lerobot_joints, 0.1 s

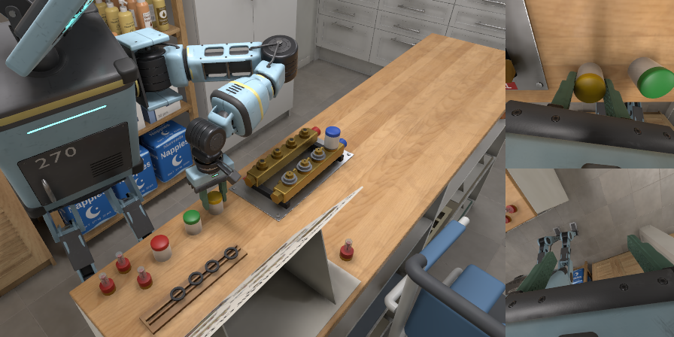R joints 40 133 6 116 -42 92 -157, 307 -394 345, 0 0 -100, 0 -100 0, 110. L joints 120 60 -109 138 -97 79 75, 333 238 34, -1 0 -100, -5 -100 0, 41. Torso joints 439. Base. Camera 989 -93 763, -62 43 -65, 59 80 -3
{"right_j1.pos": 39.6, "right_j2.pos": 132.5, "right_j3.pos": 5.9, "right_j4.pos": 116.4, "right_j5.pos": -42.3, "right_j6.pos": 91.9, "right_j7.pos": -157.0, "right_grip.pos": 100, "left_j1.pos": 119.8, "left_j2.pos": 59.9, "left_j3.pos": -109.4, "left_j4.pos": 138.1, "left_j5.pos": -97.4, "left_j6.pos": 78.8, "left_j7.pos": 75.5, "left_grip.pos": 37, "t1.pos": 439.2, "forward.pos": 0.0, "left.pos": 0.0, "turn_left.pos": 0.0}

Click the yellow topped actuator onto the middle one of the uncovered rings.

{"right_j1.pos": 39.7, "right_j2.pos": 132.5, "right_j3.pos": 5.9, "right_j4.pos": 116.5, "right_j5.pos": -42.3, "right_j6.pos": 91.9, "right_j7.pos": -157.0, "right_grip.pos": 100, "left_j1.pos": 123.3, "left_j2.pos": 62.5, "left_j3.pos": -106.5, "left_j4.pos": 138.4, "left_j5.pos": -92.0, "left_j6.pos": 81.9, "left_j7.pos": 72.4, "left_grip.pos": 28, "t1.pos": 439.2, "forward.pos": -0.1, "left.pos": 0.0, "turn_left.pos": 0.0}
